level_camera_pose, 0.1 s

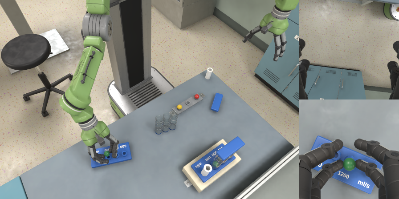R -154 801 289, 31 87 -39, -79 1 -61, 16, tips 18 -16 147, 18 16 147, -18 17 147, -18 -17 146. L 470 660 705, 0 100 -4, -64 3 76, 126, tips 18 74 147, 18 -74 147, -18 -74 147, -18 74 147. Camera 867, 0 83 56, 100 0 0
R461700322531587461421501439016t500500500i500500500m500500500r500500500 L617665426500600496436503576126t500500500i500500500m500500500r500500500

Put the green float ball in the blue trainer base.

R462701322531587461421501439016m500493497r500507497
